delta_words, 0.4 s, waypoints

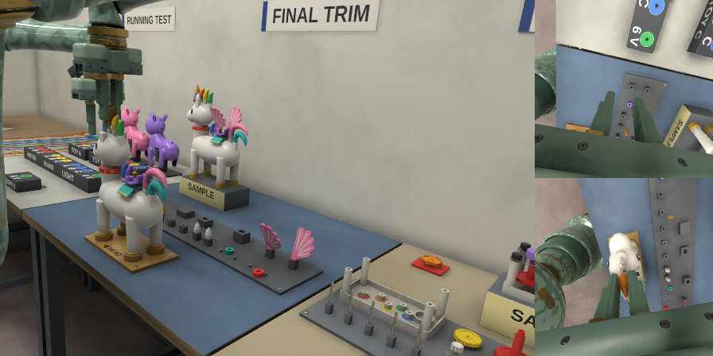R -289 101 774, 1 100 -1, 67 0 74, 12. L -401 173 1003, 0 100 0, 68 0 74, 25. Base. Camera 355, 2 25 97, 100 -8 0

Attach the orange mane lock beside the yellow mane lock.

R right 2 down 10 tipnear 1 close 12 L right 0 tipright 1 B500500500
